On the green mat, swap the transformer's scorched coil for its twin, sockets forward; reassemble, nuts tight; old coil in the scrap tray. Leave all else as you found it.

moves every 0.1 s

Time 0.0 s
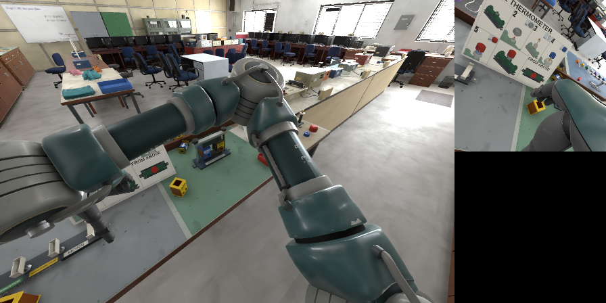C541 R437580291501600500456501590096t515488623i521606624m504606625r487607622l472604602e511527322 E474540

R500500498
R500497498
R499491498e500492500
R499482499e500483500
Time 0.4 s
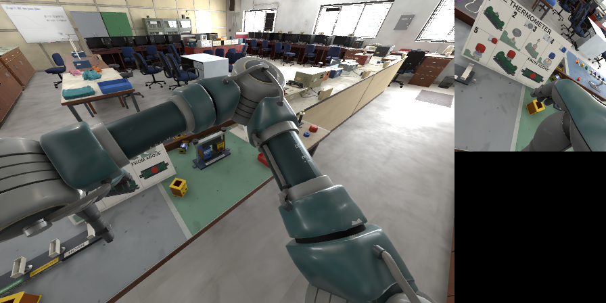C541 R437579291500600499456501590096t515488623i521606624m504606625r487607622l472604602e511528322 E474540

R499475499e500477500
R500472498e501476500
R500474498e501477500
R500477499e500478500
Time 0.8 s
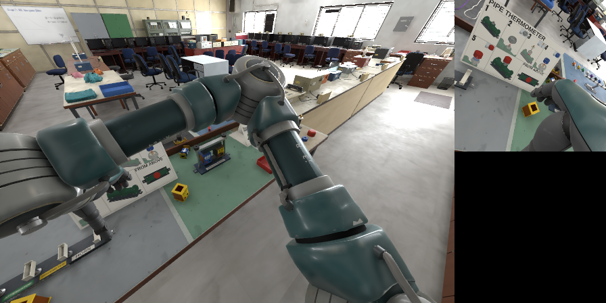C541 R437578291500600499456501590096t515488623i521606624m504606625r487607622l472604602e511527322 E474540

R499478499e500478500
R499479499e500479500
R499484498e499482501
R500491498e499488502
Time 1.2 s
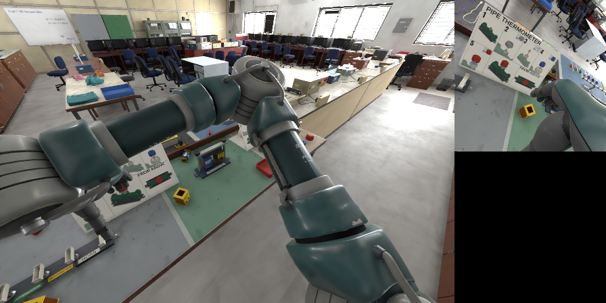C541 R437579291501600500456501590096t515488623i521606624m504606625r487607622l472604602e511527322 E474540

hold
hold
hold
hold
hold
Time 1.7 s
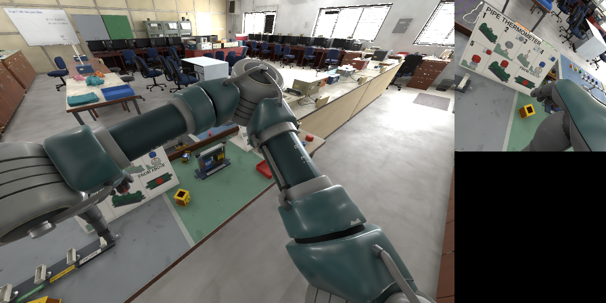C541 R437580291500600499456501590096t515488623i521606624m504606625r487607622l472604602e511527322 E474540

E506499
E527498
E559495
E595492
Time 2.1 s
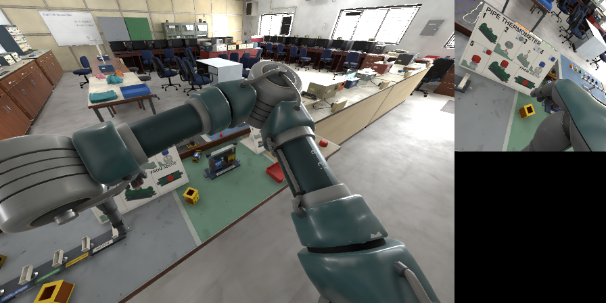C540 R445580298500600499467501594096t515488623i521606624m504606625r487607622l472604602e523527320 E481539

E624490
E641489
E641489
E626490
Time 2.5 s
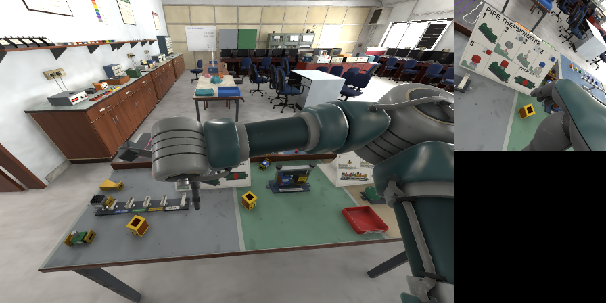C537 R490581316500600499521501598096t515488623i521606624m504606625r487607622l472604602e568528294 E513537

E597492
E560495
hold
hold
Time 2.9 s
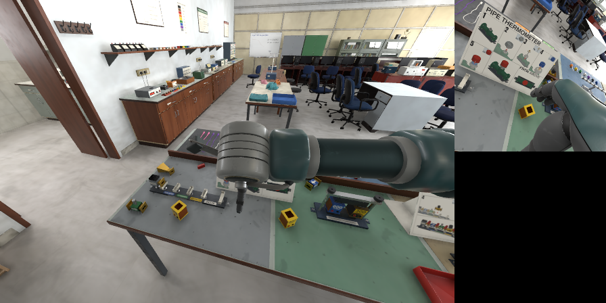C536 R514582316500600499546501589096t515488623i521606624m504606625r487607622l472604602e583529274 E528536

hold
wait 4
Rr500498500
Ri501500500m501500500r500475500l501490505
Ri502500500m502500500r501445484l504460505
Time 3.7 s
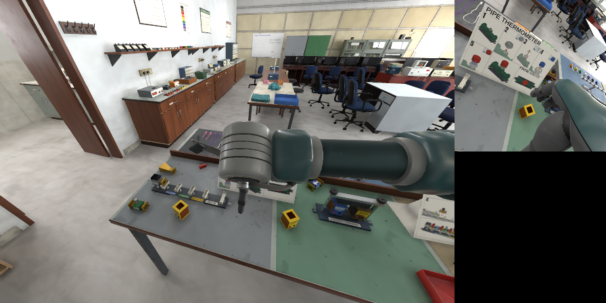C536 R514582316500600499547501588096t515488623i522605624m504606625r487590622l472598606e583529273 E529536

Ri502500500r502441459l507438483
Rr502462446l506448456
Rr501488462l503476456
Rr501499484l500498474
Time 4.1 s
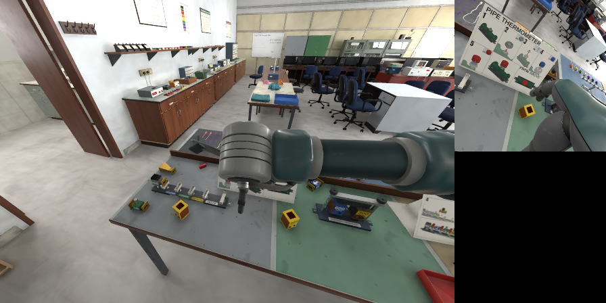C536 R514582316500600499547501588096t515488623i523606624m506606625r489540568l479538565e583529273 E529536

Rl500501494
Rr500500499l501500498
Rr500500499l501500498 B503495502
B507488506
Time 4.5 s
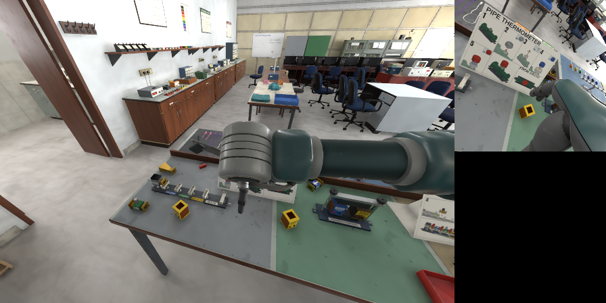C536 R515582316500600499547501588096t515488623i523606624m506606625r490540566l479539561e584529273 E529536

B512479510
B517471514
B521463517
B525457520
